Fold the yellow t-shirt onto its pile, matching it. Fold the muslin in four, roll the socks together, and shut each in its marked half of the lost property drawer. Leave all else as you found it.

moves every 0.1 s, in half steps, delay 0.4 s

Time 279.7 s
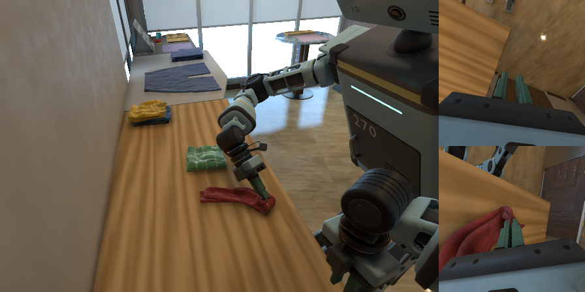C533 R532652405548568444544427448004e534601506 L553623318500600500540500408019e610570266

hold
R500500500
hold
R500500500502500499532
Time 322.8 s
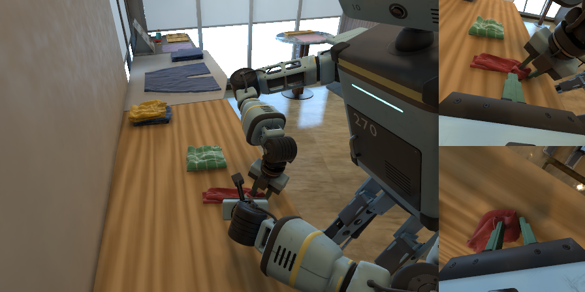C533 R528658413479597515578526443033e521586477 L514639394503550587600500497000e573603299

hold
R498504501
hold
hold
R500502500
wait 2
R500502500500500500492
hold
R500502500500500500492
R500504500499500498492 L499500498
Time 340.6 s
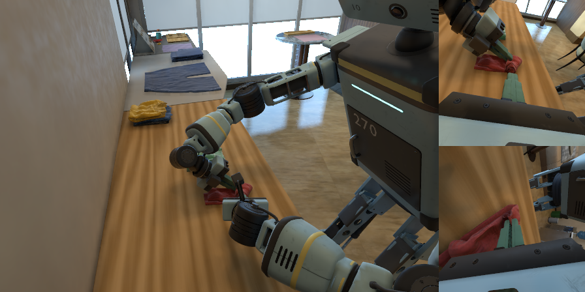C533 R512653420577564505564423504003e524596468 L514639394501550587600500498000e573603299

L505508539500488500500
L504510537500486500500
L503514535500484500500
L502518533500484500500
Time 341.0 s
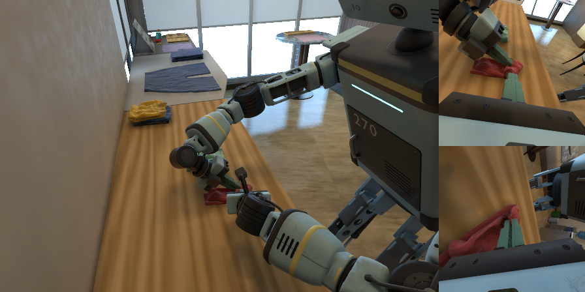C533 R512653420577564505564423504003e524596468 L515641403494550586600500507000e572604301

L500526528500490500500
L499530520
L498528512
L498522505
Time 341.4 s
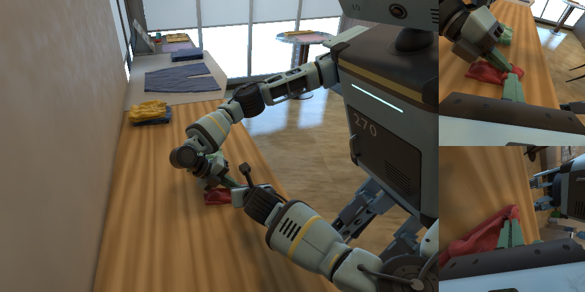C533 R512653420576564505564423504003e524596468 L516644411484550585598500518000e570604304

L498512501
hold
hold
hold
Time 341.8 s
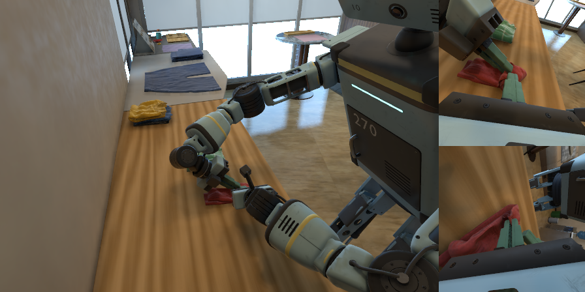C533 R512653420576564505564423504003e524596468 L515650414483550585598500519000e570607307

hold
L500502500
L498508501
L501512502
L501510502
L500510500
L500512500
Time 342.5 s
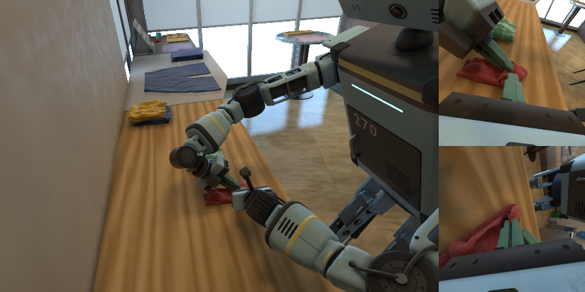C533 R512653420576564505564423504003e524596468 L515651414483550585598500519000e570608307

L500510500
hold
hold
hold
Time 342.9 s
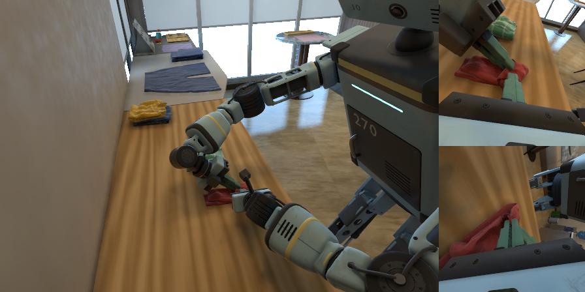C533 R512653420576564505564423504003e524596468 L515653414483550585598500519000e571609308

hold
hold
hold
R500500500500500500510
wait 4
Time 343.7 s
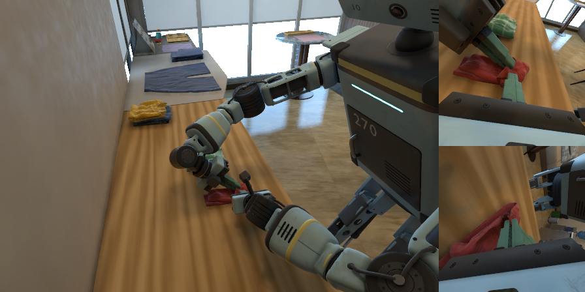C533 R512653420576564505564423504003e524596468 L515654414483550585598500519000e571610308

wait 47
R491496499499500503500
R485490500498500507500
R484482498500502515500e491474521
R487478499500502522500e490468536
R492478501499504526500e494470550
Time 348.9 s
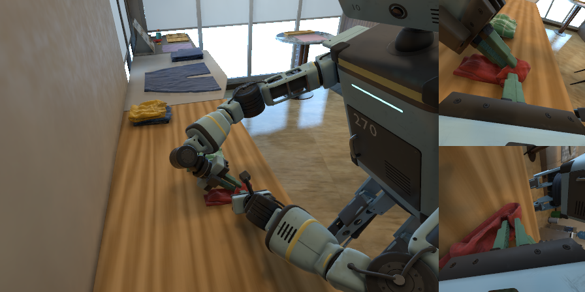C533 R511653420576565505565424504013e524595468 L515654414483550585598500519000e571610308

R501484502499506530500e499474556
R505486502499508530500e501474558
R506484500499508530500
R509486501499506530500
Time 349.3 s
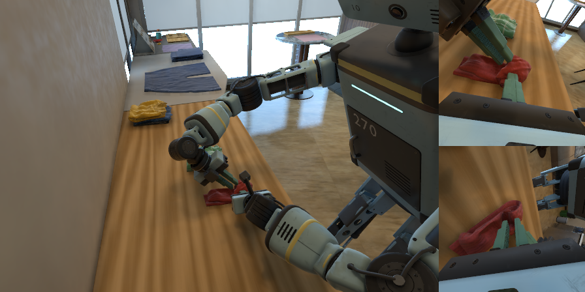C533 R508649420568574504574432504013e522591472 L515654414483550585598500519000e571610308

R511486500500506532500
R512492502499508530500
R512496502501508530500
R511498500501506530500
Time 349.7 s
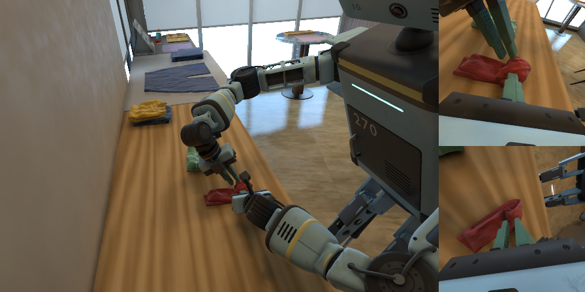C533 R510645420546589500589454499013e522584486 L515654414483550585598500519000e571610308

R511500500504504531500
R510504503504506531500
R511504500504506531500
R512504502504506531500e500488504
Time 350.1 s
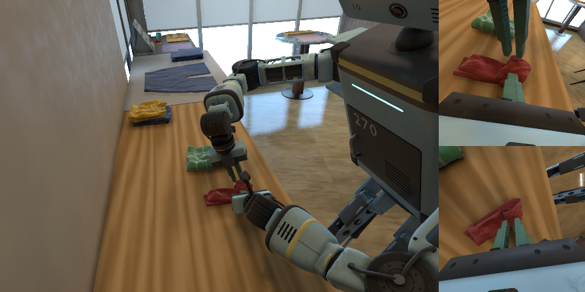C533 R512644420527596498596473494013e524582493 L515654414483550585598500519000e571610308

R513506501504504531500
R513508501504504531500
R515508500503506529500
R513508499503504525500
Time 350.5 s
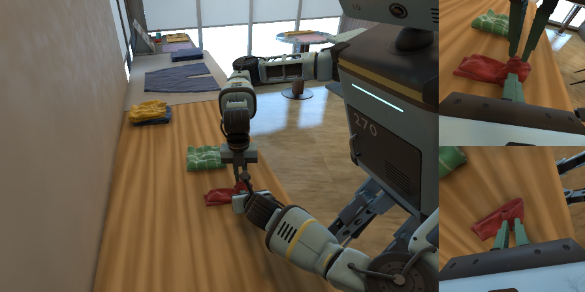C533 R515645420500600501599500489013e524579496 L515654414483550585598500519000e571610308

R509506501503502518500
R504504500501502508500
hold
R500500500500500500500
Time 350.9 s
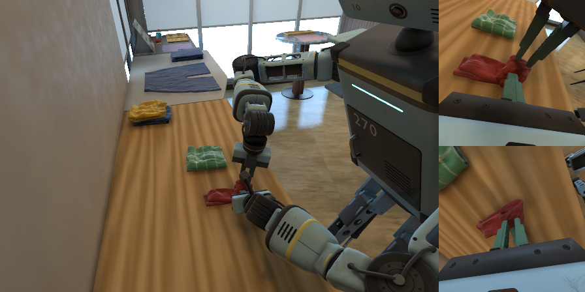C533 R517646421480598503597520486013e524579496 L515654414483550585598500519000e571610308

R500500500
hold
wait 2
R503504501500500500529
R506510500
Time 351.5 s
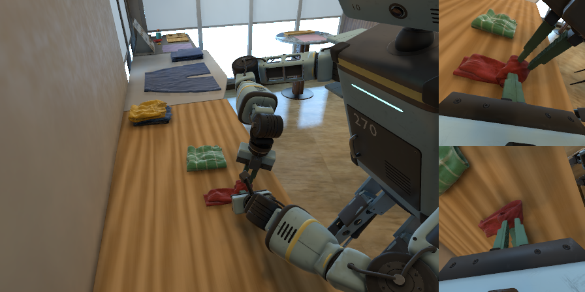C533 R518647421475597504596526485013e524580494 L515654414483550585598500519000e571610308

R510516498
R510520498
R506524500
R503526501
R500526500
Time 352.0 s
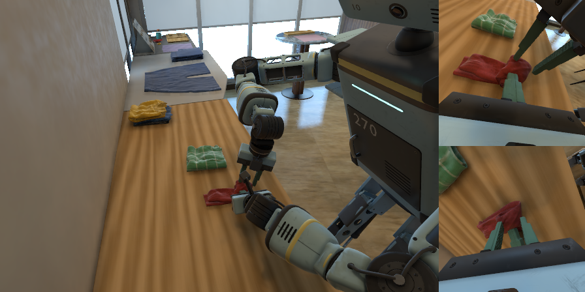C533 R519649420475597504596526485042e524581494 L515654414483550585598500519000e571610308

R500526500e500506494
R500522500e500504496
R500512500
R500508500
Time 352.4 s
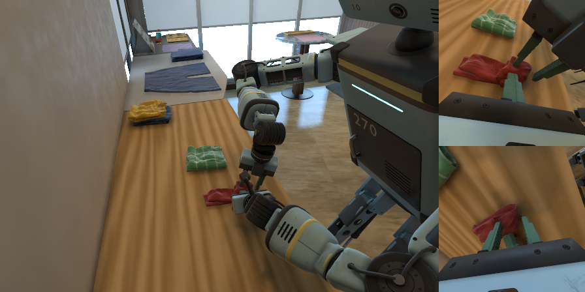C533 R520654420475597504596526485042e524584493 L515654414483550585598500519000e571610308

R500504500
hold
hold
hold
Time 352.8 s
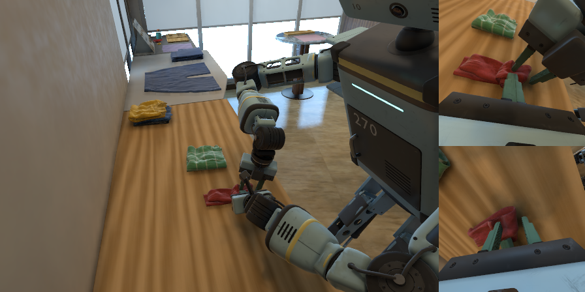C533 R520657420474597504595526485043e524585493 L515654414483550585598500519000e571609308

hold
R500502500
hold
R500504500
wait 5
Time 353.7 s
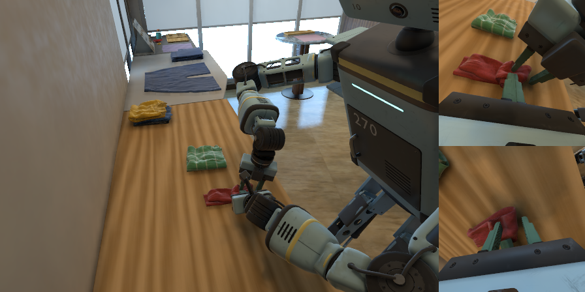C533 R520658420474597504595526485043e524585493 L515654414483550585598500519000e571610308

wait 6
L500488496
R498502501 L503476490
L499466477499500498500
L499462464
R500502500 L496462452497500499500e506468461
L497468448
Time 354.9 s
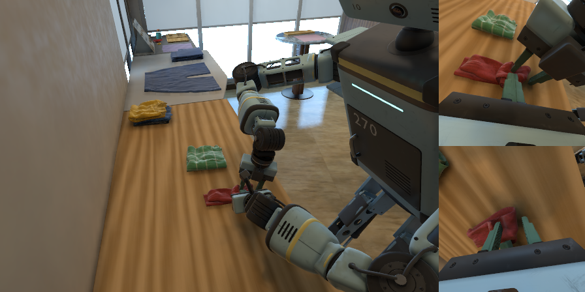C533 R520658420474597504595526485043e524585493 L515651413483550585598500520000e571608307

L496468446498500501500
L496470446498500501500
L496470446
L497472448499500498500
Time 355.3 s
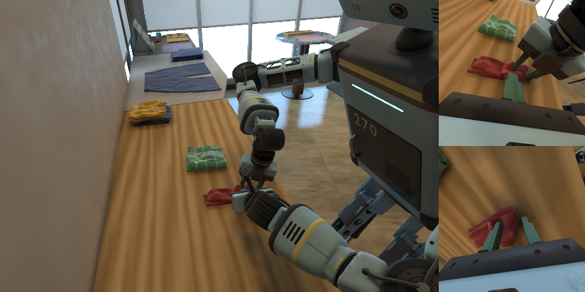C533 R520658420474597504595526485043e524585493 L515644405483551584598499520000e572603301

L497478458
L496484469
L498492484
hold
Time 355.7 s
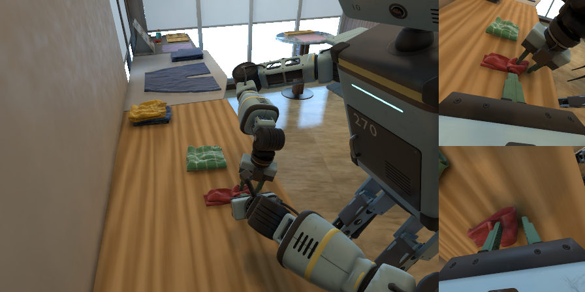C533 R520658420474597504595526485043e524585493 L514638393483552584598500520000e576599293

hold
hold
hold
hold
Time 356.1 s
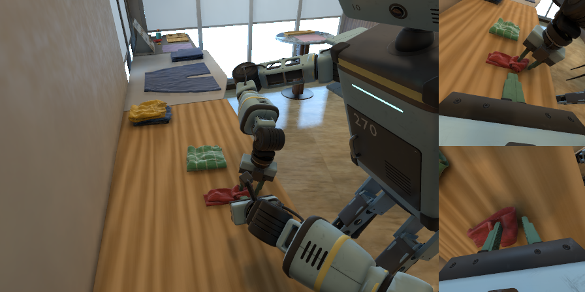C533 R520658420474597504595526485043e524585493 L514635387483552583598499520000e579597289

R500504500
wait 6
R500502500500500500492
hold
hold
R500504500502500499492
hold
R503504501499500498492
hold
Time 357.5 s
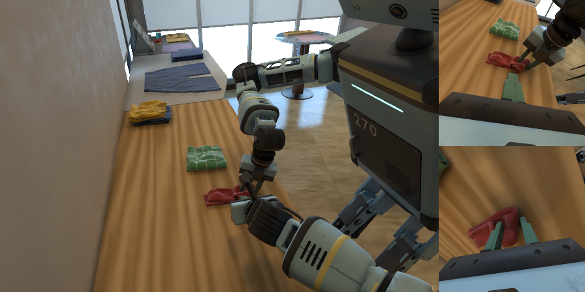C533 R520658420474596504595526485035e524585493 L514635387483552583598499520000e579597289

R503506501499500498492
hold
R502506499501500497495
hold
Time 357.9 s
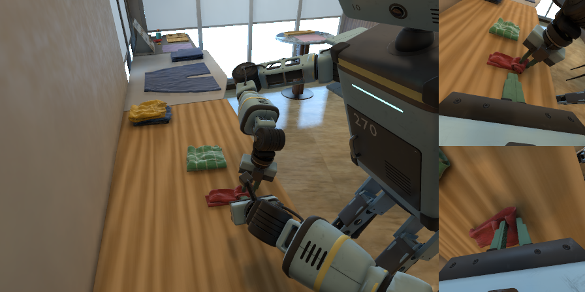C533 R520658420473596504595527485020e524585493 L514635387483552583598499520000e579597289

R500504500500500500497
hold
hold
hold
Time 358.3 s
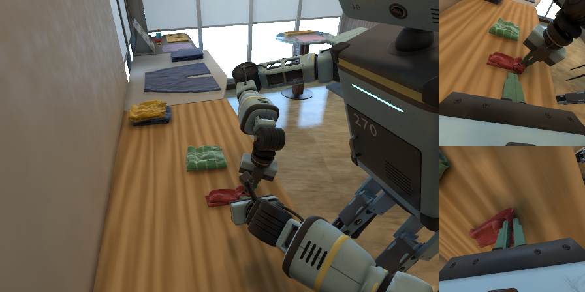C533 R520657420474596504595526485008e524585493 L514635387483552583598499520000e579597289

R498504501501500497497
hold
R500504500
hold
hold
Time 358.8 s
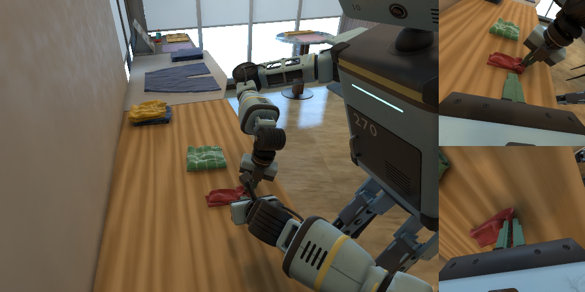C533 R520657420474596504595527485007e524585493 L514635387483552583598499520000e579597289

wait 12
R500500500
R498498501500498494500
R498496501499498487500
R496488500496496480500 L500500500
R491482499496496474500
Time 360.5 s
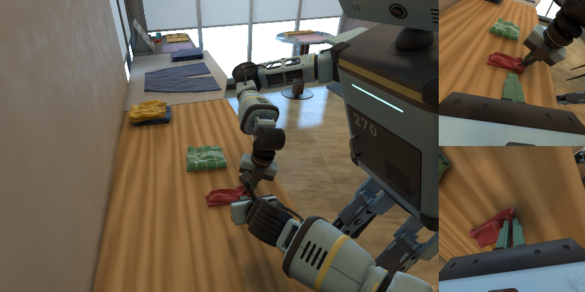C533 R520657421474597504595526485006e524585493 L514635387483552583598499520000e579597289

R489478500496496469500
R490478497497496471500
R488478496496494474500
R486478497498492473500
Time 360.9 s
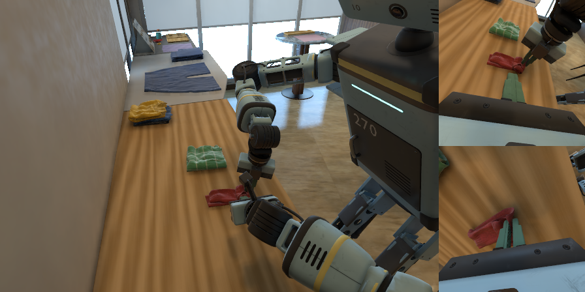C533 R519655421485599502598515487006e525583495 L514635387483552584598499520000e579597289

R484480498499492475500
R483482496498494477500
R483484496498494477500
R481486495499492477500
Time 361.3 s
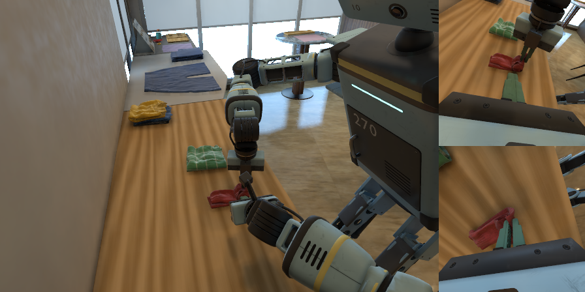C533 R517651420504600500599496490006e525582496 L514635387483552583598499520000e579597289

R479492495499492475500
R478496494499492477500
R476498494500492478500
R476502494501492480500
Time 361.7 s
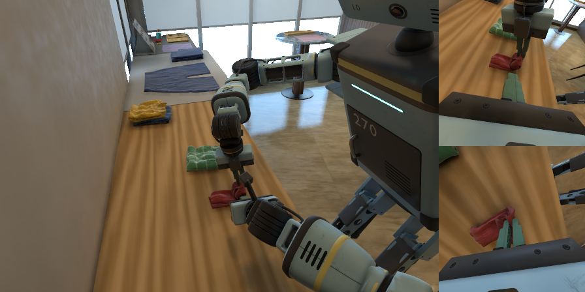C533 R513646419524597499597476496006e523581492 L514635387483553583598499520000e579597289

R477504496501492480500
R476504494502492482500
R476506494502492482500
R476506494502492482500
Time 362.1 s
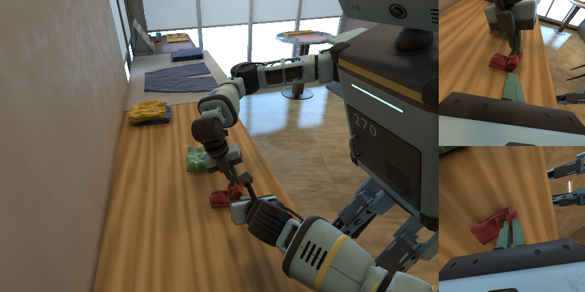C533 R508645418541591501591459502006e522583484 L514635387483553583598499520000e579597289

R476506494502492484500
R474508495502490488500
R477512496502492493500
R477514496500492496500
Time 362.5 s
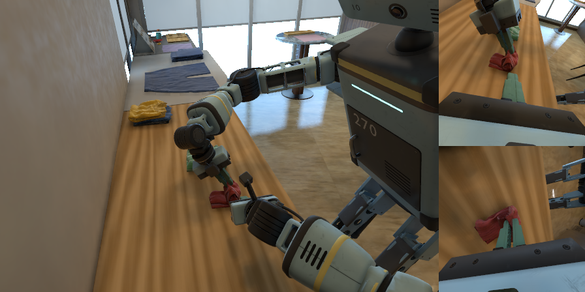C533 R503646417553585505584447507006e521586472 L514635387483553583598499520000e579597289

R477518496501492497500
R479520495501492497500
R483518496499494498500
R490512497500496500500
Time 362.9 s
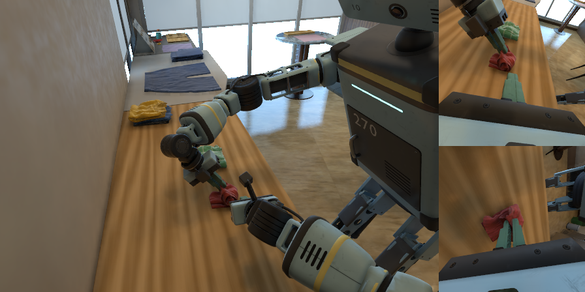C533 R498648416559580509579440511006e522588459 L514635387483553583598499520000e579597289

R496506500
hold
hold
hold
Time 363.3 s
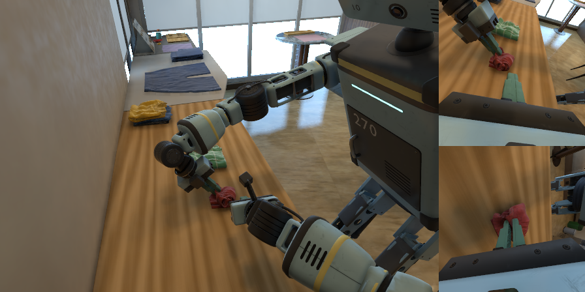C533 R494652415561579511577438515006e525589446 L514635387483552583598499520000e579597289

R500500500500500500510
R500498500500500500509
hold
hold
hold
